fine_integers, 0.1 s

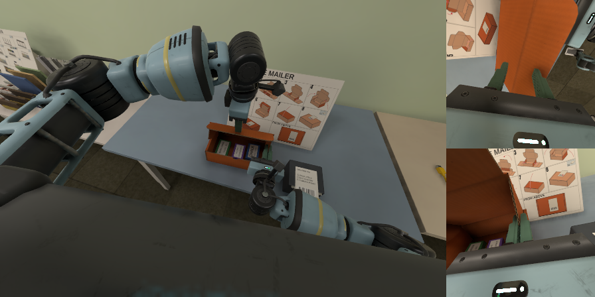R 516 -97 876, 99 -10 -10, -11 -99 -2, 2. L 520 21 996, 20 -2 -98, -98 7 -20, 49. Base. Head 10 55. Camera 167 12 1338, 57 10 -82, 18 -98 0
51617,-9682,87613,22798,-1454,20746,238,51978,2054,99580,-20452,21929,-2207,4939,0,0,0,1797,9589

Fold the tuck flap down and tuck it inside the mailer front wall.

51746,-9650,87746,22881,-1483,20619,51,51601,2176,96090,-20785,22087,-1750,5639,-7,10,-1,1795,9589
